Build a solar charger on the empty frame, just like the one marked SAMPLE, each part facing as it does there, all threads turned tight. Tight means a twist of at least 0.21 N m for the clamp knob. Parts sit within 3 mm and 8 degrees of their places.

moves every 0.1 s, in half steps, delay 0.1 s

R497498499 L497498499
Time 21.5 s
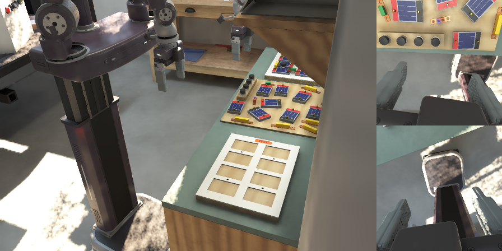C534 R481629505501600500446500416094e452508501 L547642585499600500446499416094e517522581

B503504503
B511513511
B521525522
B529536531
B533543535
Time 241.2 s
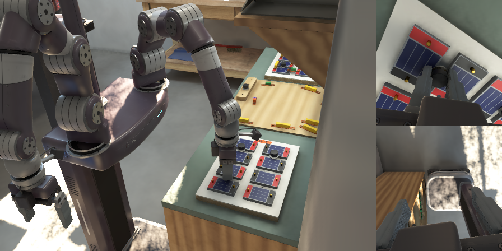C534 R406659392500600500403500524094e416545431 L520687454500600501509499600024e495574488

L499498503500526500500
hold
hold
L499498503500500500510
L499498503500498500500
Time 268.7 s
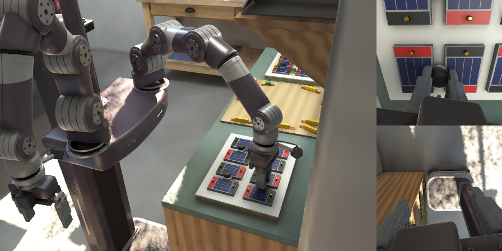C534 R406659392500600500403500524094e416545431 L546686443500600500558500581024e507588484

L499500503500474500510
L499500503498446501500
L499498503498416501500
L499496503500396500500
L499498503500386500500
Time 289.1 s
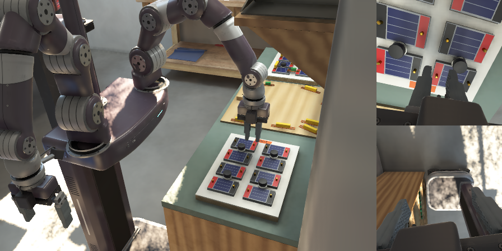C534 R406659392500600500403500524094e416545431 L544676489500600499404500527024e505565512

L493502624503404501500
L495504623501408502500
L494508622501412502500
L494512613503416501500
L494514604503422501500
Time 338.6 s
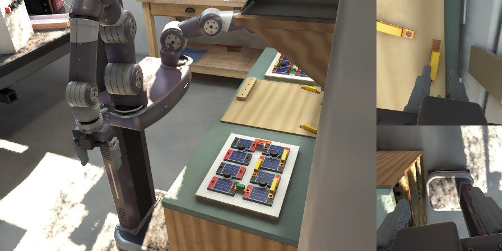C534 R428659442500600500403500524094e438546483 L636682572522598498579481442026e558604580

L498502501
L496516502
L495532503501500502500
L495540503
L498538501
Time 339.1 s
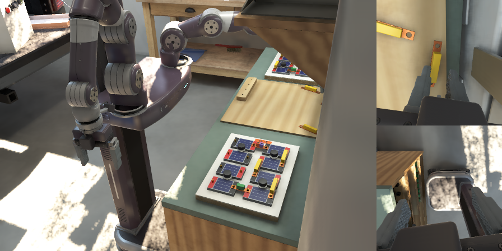C534 R428659442500600500403500524094e438546483 L636685572522598498579481442026e558606580

L498526501
L498514501500498500474
L497506499
hold
hold
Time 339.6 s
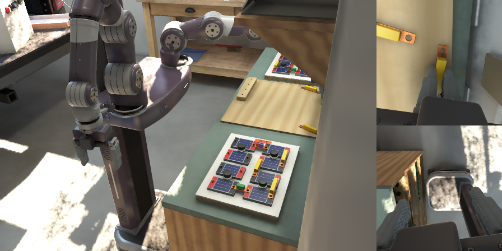C534 R428659442500600500403500524094e438546483 L636692572521598498580482443011e559611580

L498502501500502500500
hold
hold
L498488501
L497470499
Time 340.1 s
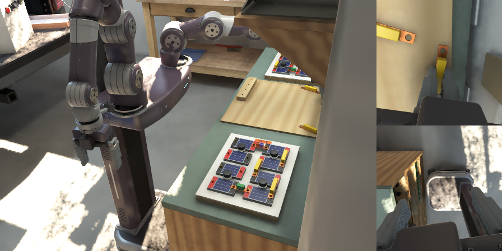C534 R428659442500600500403500524094e438546483 L636692572521598498579482442011e559611580

L494440496
L480424488
L447432462500498500500
L411454435501496502500
L392472420502496504500
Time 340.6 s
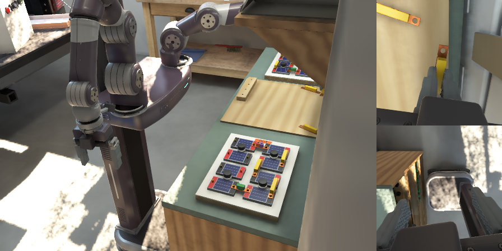C534 R428659443500600500403500524094e438546483 L629678567522597498580481443011e555596578

L388482415501496506500
L388490415501496506500
L389492417501494506500
L387494418501494506500
L386496416502494508500
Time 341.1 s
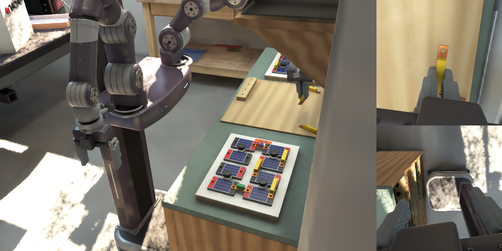C534 R428659442500600500403500524094e438546483 L601674546519598501583484446011e540576566

L388498415502494508500
L389500417501494506500
L389500417501494506500
L389500417501494506500
L388500415501494506500
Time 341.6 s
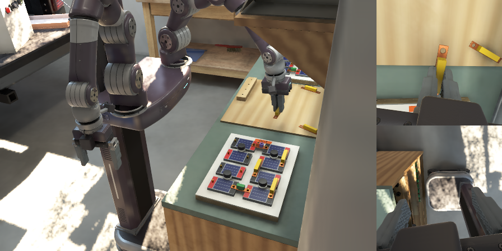C534 R428659442500600500403500524094e438546483 L572674524515599504586489450011e526569554

L389502417501494506500
L389504417501494506500
L390504419501494506500
L396506423
L406506429500496504500
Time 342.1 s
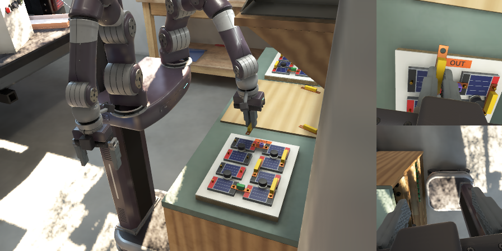C534 R428659442500600500403500524094e438546483 L544675503511599507589493455011e512568542

L423508440500496504500
L439510455500496504500
L461510471
L478508484499498503500
L490506494
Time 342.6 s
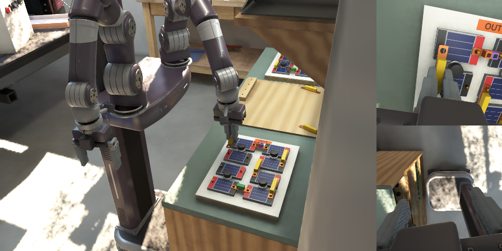C534 R428659442500600500403500524094e438546483 L528678491509599508590495457011e503572533

hold
hold
hold
L502502504
L504508507500498500500
L505514509
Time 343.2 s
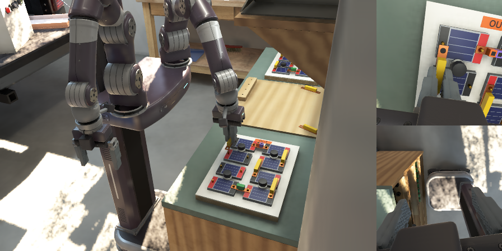C534 R428659442500600500403500524094e438546483 L527679491508599508590496458011e503573532

L504518507
L503520505
L500518504
L499516503
L498512501
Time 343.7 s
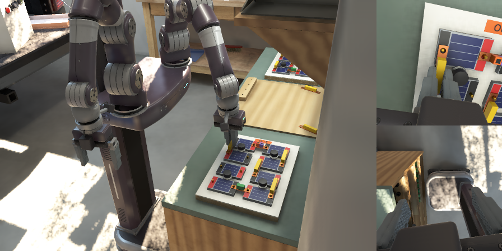C534 R428659442500600500403500524094e438546483 L528684492508599508591496458011e504576531

L500508500
L501504502
hold
L499502503
hold
hold
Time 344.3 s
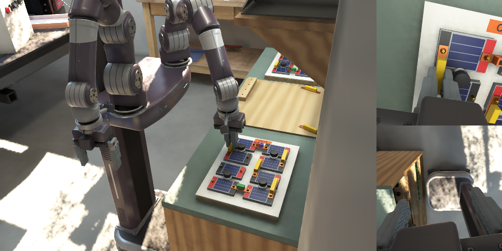C534 R428659442500600500403500524094e438546483 L528685491508599509591496458011e505577530

L501500502500500500510
L501498502500500500507
hold
hold
hold
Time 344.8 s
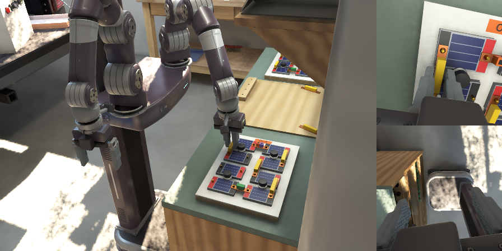C534 R428659442500600500403500524094e438546483 L528685491509599509591496458018e504577530

hold
hold
L499486503500506500500
L506474504500516500500
L529464512499532503500
L559462524500548504506
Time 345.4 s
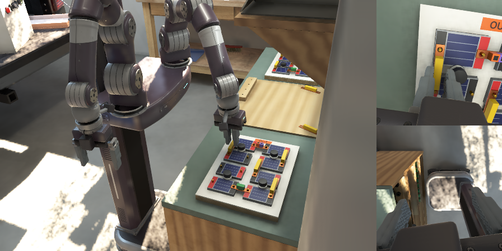C534 R428659442500600500403500524094e438546483 L529682492509599508587496451018e504575531

L590468535503560505500
L611478542503570505500
L620486547502578504500
L623490548502584504500
L623496548503586501500
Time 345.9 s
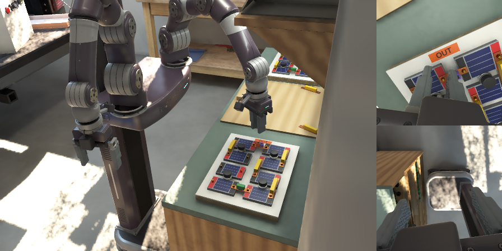C534 R428659442500600500403500524094e438546483 L555676501507600504544500410024e516572539

L624498545503588501500
L623502548502588499500
L620504547502586499500
L615508545501580497500
L603512540501576497500
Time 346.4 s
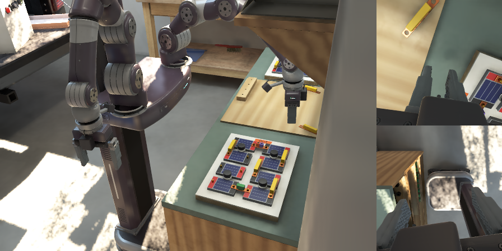C534 R428659442500600500403500524094e438546483 L586676512506600500468501405024e533580546

L583518532501568497500
L564520524501556497500
L539520516501538497500
L518518509501524497500
L506510504
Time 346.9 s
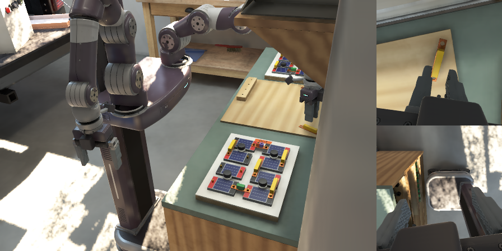C534 R428659442500600500403500524094e438546483 L603681518505600497427502432024e545593551

hold
L500498500499500498500
hold
hold
L496516502502500504500
L495534503503500505500
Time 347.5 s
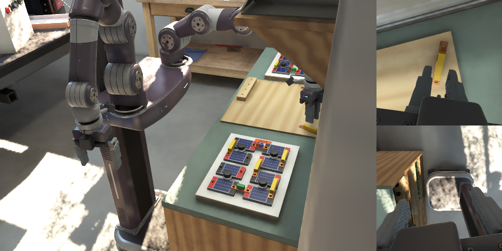C534 R428659442500600500403500524094e438546483 L604682518506600497425502434024e546595551

L497544504
L497540504501498502500
L497528504
L498516501500500500476
hold
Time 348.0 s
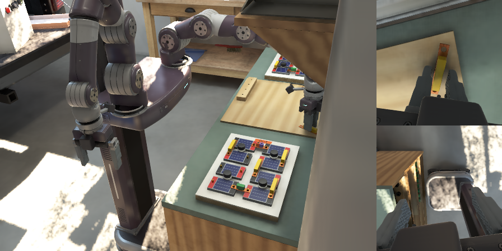C534 R428659442500600500403500524094e438546483 L603692519503600498426501433024e548602550

hold
hold
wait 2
L498488501
L498472501
L497444499498502496500
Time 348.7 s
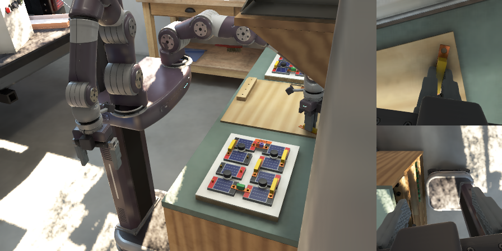C534 R428659442500600500403500524094e438546483 L603692518503600498425501434011e548602549

L488424495497504495500
L459426472499514498500
L425446448502526504500
L404466430503536505500
L397480424502540504500
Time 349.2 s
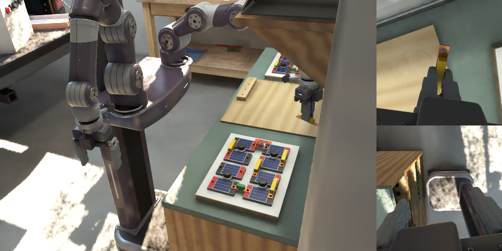C534 R428659442500600500403500524094e438546483 L596677513505600497419502441011e541588548

L396490423502546504500
L396492423501550502500
L396496423501552502500
L394498424500552500500
L395500425498552501500
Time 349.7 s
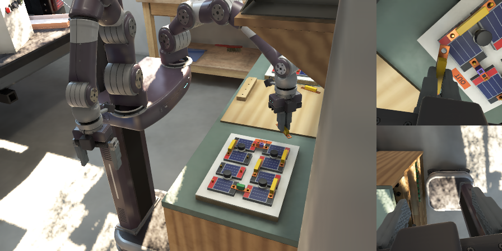C534 R428659442500600500403500524094e438546483 L569674493503600498402502479011e527581538

L397502424498552501500
L403504428498550501500
L411508435500546500500
L426510448500542500500
L443512459498536501500
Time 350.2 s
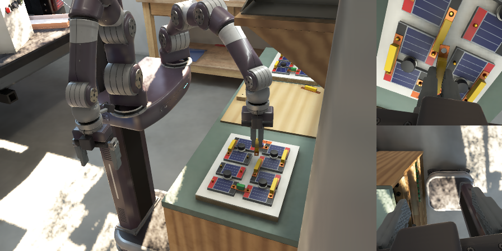C534 R428659442500600500403500524094e438546483 L544675474502600497403502523011e514581528

L465514475498524501500
L480512488498514501500
L492508497
hold
hold
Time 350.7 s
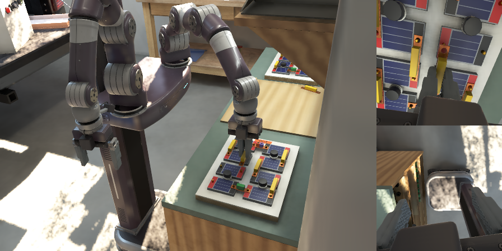C534 R428659442500600500403500524094e438546483 L536678468500600496409502542011e510585524

hold
L498508501
L498520501
L499526503
L499524503
L499520503
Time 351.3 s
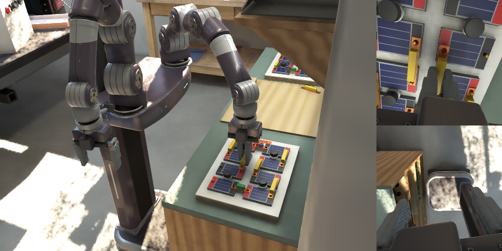C534 R428659442500600500403500524094e438546483 L535682468500600496409502541011e510587523

L499514503
L499510503
L499506503
hold
hold
